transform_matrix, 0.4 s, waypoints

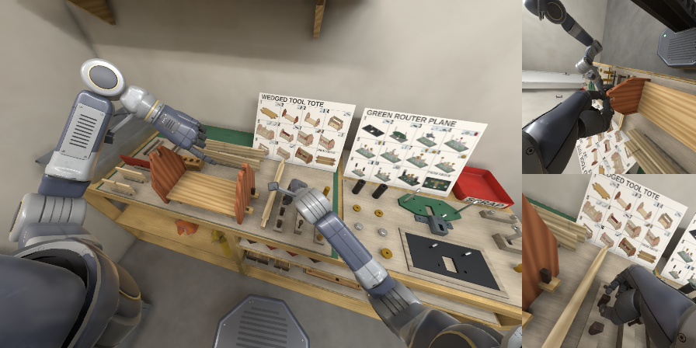R 486 -27 71, 12 28 -95, 98 -18 7, 11, tips 15 28 124, 15 66 126, 7 43 74, -10 41 66, -21 39 60. L 477 248 288, 54 -18 -82, 49 86 12, 0, tips 33 -78 94, 29 -110 122, 5 -40 64, -9 -37 59, -22 -37 55. Base. Head 9 49. Camera 111 13 624, 65 10 -75, 15 -99 0
right matrix: 0.155 0.981 0.118 0.486 0.944 -0.182 0.276 -0.027 0.293 0.068 -0.954 0.071; gripper: 0.011; thumb: 0.015 0.028 0.124; index: 0.015 0.066 0.126; middle: 0.007 0.043 0.074; ring: -0.010 0.041 0.066; little: -0.021 0.039 0.060
left matrix: -0.690 0.487 0.536 0.477 0.468 0.864 -0.183 0.248 -0.553 0.124 -0.824 0.288; gripper: 0.000; thumb: 0.033 -0.078 0.094; index: 0.029 -0.110 0.122; middle: 0.005 -0.040 0.064; ring: -0.009 -0.037 0.059; little: -0.022 -0.037 0.055
base: 0.000 0.000 0.000
head: 0.151 0.850

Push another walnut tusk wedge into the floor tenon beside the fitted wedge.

right matrix: 0.156 0.980 0.120 0.486 0.943 -0.184 0.276 -0.027 0.293 0.070 -0.954 0.070; gripper: 0.004; thumb: 0.015 0.033 0.124; index: 0.015 0.059 0.126; middle: 0.006 0.044 0.074; ring: -0.010 0.041 0.065
left matrix: -0.690 0.487 0.536 0.477 0.469 0.864 -0.183 0.248 -0.552 0.125 -0.824 0.289; index: 0.029 -0.110 0.121; ring: -0.009 -0.037 0.058; little: -0.021 -0.037 0.055
